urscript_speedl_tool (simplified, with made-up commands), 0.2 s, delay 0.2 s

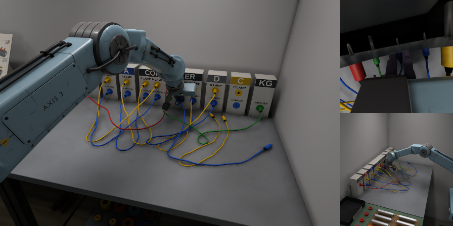R 42 363 811, 19 83 52, 97 -7 -25, 11. Base. Camera 1238, 1 47 88, 100 -1 0

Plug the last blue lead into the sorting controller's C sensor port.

speedl(in_tool([-0.002, -0.003, 0.000, -0.01, 0.04, -0.01]), a=5)
rq_move(255)
set_base([0.000, 0.000, 0.00])
